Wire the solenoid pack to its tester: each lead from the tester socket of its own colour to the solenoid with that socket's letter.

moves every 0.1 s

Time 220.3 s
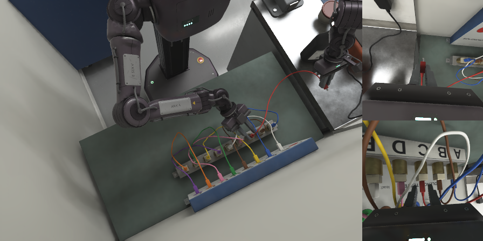C577 R572761295567543440567500575026e462691303 L634732339519591462410500456012e631664438

R498499501
R495497504
R488493510 L498499500
R479488517 L495499500
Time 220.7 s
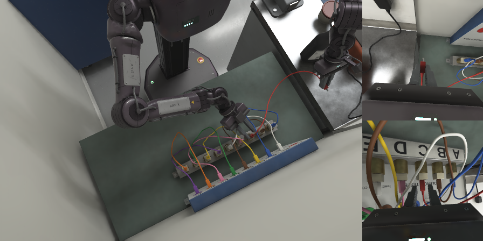C577 R570760297567543440567500575026e460690303 L634733338519591462410500456012e631664438

R474480521500499500500e482486498 L488498496
R472473524501498502500e473485499 L477498490
R473469521502497504500e461493502 L468499485
R476468514504496505500e452505507 L462499483
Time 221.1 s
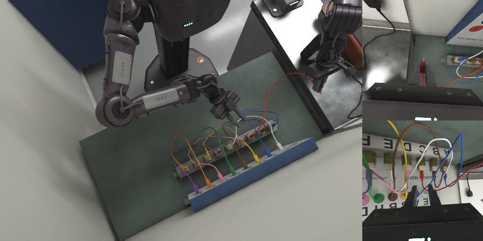C577 R559749307568546442564501577026e448685303 L626732334519591462410500456012e631660431

R475470506504496506500 L459499481
R468475496504495507500 L456500478
R460480488505494508500 L455501476e489482454
R455484483505494508500 L460503471
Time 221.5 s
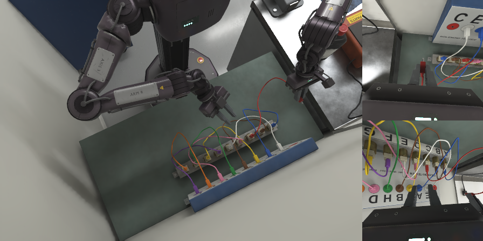C577 R545738306567556451558502581026e426685309 L607733325519591462410501456012e628653414

R452486480505495508500 L468507466
R452487479505495508500 L478512460499501501500
R454487480505494508500 L487515458
R455486481505494508500 L497517462
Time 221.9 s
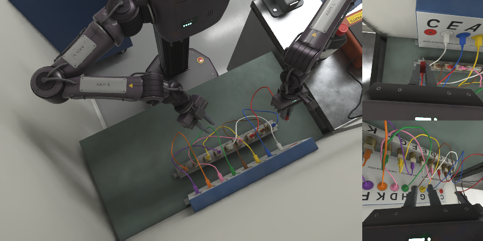C577 R524732297563567461551502586026e405678323 L596738307518591462410500457012e621652394

R454486481505494508500 L505517467
R456487482505494508500 L510513474e489506479
R461488484505495507500 L511507481e491504485
R471490488503496505500 L508502489
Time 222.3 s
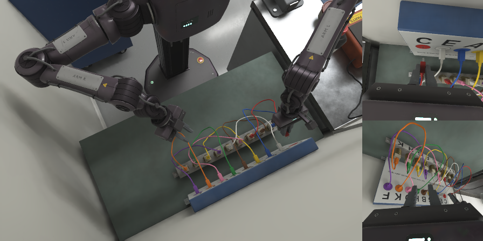C577 R505727289558577472543501590026e395677335 L599744295518591462410500457012e616655385

R482494493502498503500 L505501495
R493497497501499502500 L503500499
R499498500 L502499501
hold
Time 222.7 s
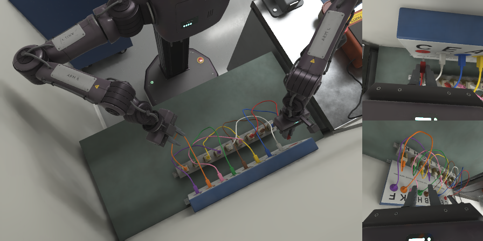C577 R500725287556579475541500591026e394677336 L600744293518590461410500457012e616656384

hold
hold
hold
R502499502 L501500502
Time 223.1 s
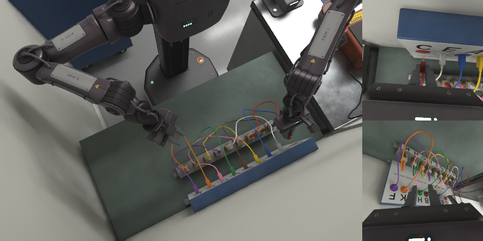C577 R500725287556579475541500591026e394677336 L600744293518590461410500457012e616656384

L502500502
hold
hold
hold
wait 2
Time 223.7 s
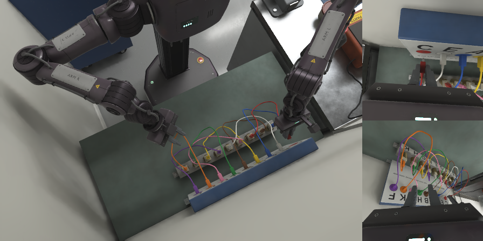C577 R500725287556579475541500591026e394677336 L600744293518590461410500457012e616656384

L502499497
L504498493
L504498493
L504499495
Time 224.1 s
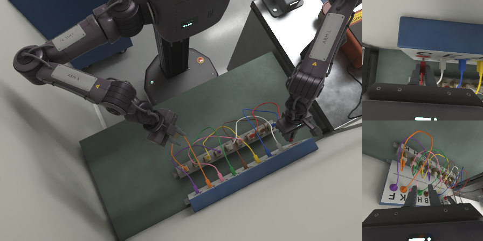C577 R500725287556579475541500591026e394677336 L602744290518591462410500457012e615656383

L504499495
R501499502 L503499496
hold
hold
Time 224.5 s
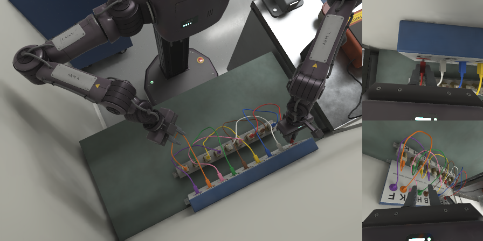C577 R500725287556579475541500591026e394677336 L602744289518591462410500457012e614656382

L502499498499499499500
hold
hold
L504499493499500500500
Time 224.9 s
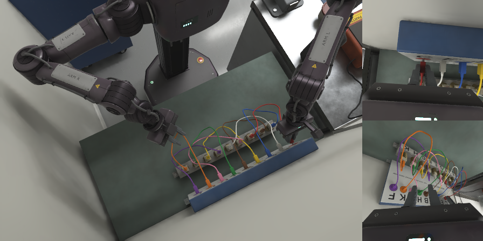C577 R500725287556579475541500591026e394677336 L602744289519591463410500456012e614656381

L506499488
L507500487
L507500486
hold
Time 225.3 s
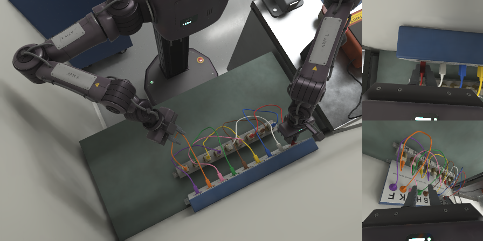C577 R500725288556579475541500591026e395677335 L603744288518592464410501457012e613657379

hold
L504500493
L502500496
L501500498
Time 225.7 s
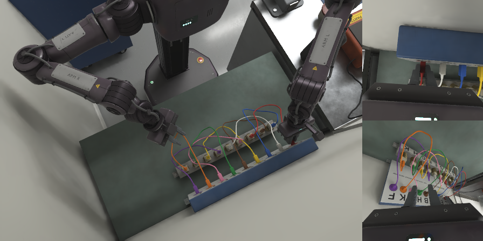C577 R500725287556579475541500591026e395677335 L603744288519591463410501456012e613657380

L500500500
L499500501
hold
L499500501
hold
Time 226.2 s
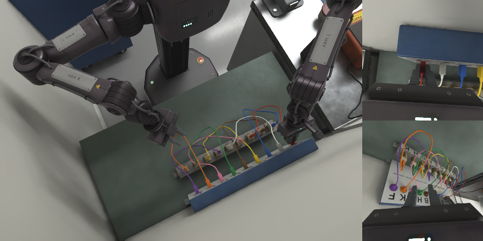C577 R500725287556579475541500591026e394677336 L603744288519591462410500456012e614657380

hold
L499500502500500500514
hold
hold
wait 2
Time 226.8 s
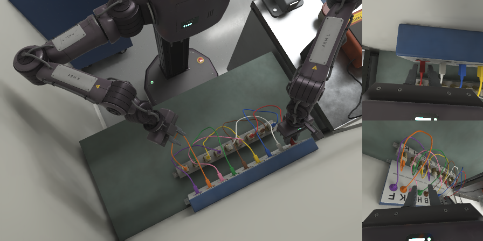C577 R500725287556579475541500591026e394677336 L603744288519591462410500456026e614657381

L500499501
L500497502
L500494504
L498487508
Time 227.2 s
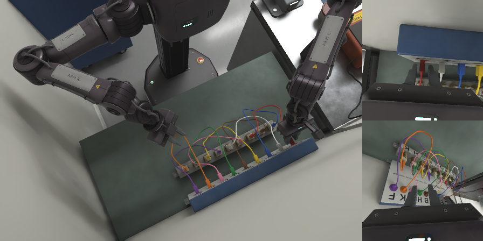C577 R500725287556579475541500591026e394677336 L602743289519591462410500456026e614656381

L495479513500499501500
L492476521500496501500
L489481530500493502500e505488514
L487490538500489503500e507491516
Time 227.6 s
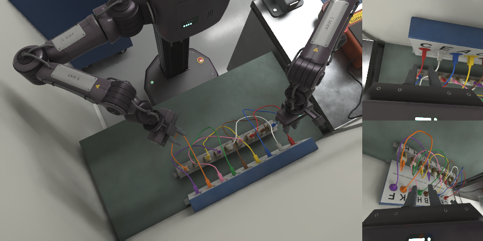C577 R500725287556579475541500591026e394677336 L598734299520591463414498449026e616651387

L486499543501485504500e507497513
L485504545501483505500e507501512
L485505546501482505500e507502511
L486504546501482505500e504495511
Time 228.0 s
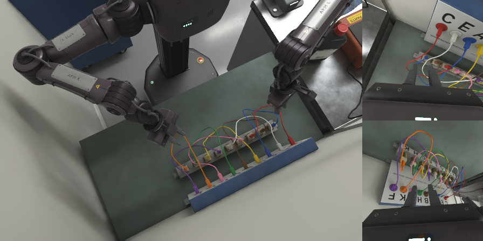C577 R500725287556579475541500591026e394677336 L591736318522593470430493429026e620651394

L487502545501483505500e500487512
L491499544501483505500e499483516
L498493541501484505500e500484521
L503490533501487504500e500485522
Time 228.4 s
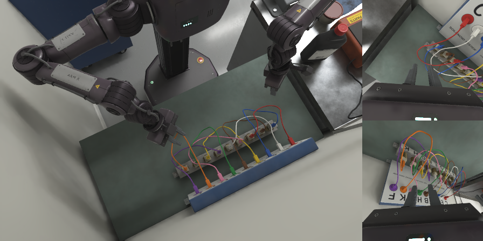C577 R500725287556579475541500591026e394677336 L589734336522594476450490414026e621644402

L505491524501490503500e499489517
L504493514501494502500
hold
hold
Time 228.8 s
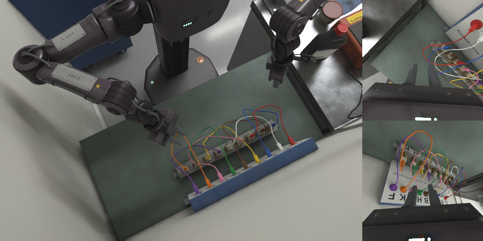C577 R500725287556579475541500591026e394677336 L590732341522595478457489410026e621641408

hold
hold
hold
hold
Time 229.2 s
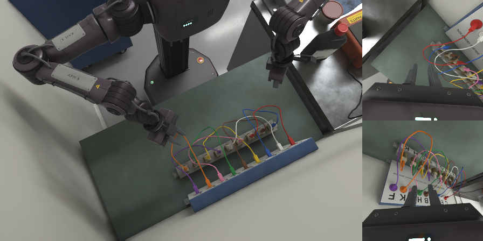C577 R500725287556579475541500591026e394677336 L590732341522595478457490410026e621641408

hold
hold
hold
hold
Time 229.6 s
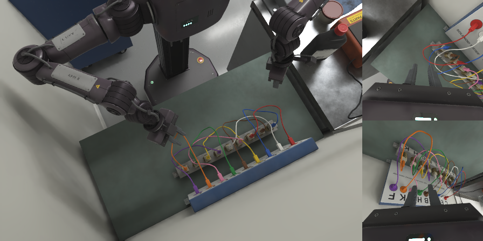C577 R500725287556579475541500591026e394677336 L590732341522595478457490410026e621641408

done
